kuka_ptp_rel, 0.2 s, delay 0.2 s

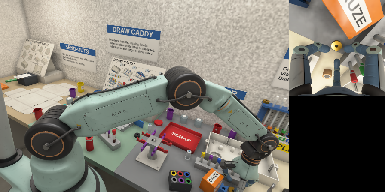R joints 58 58 65 5 55 -60, 333 -549 887, -1 0 -100, 100 -1 -1, 41, tips 0 -28 133, 24 14 133, -25 14 133. Torso joints 311. Base. Camera -235 -369 1474, 81 38 -44, 46 -89 8

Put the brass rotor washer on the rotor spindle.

PTP_REL {A1 -0.07, A2 1.17, A3 -0.38, A4 0.05, A5 -0.78, A6 -0.02}
GRIP(40.6)
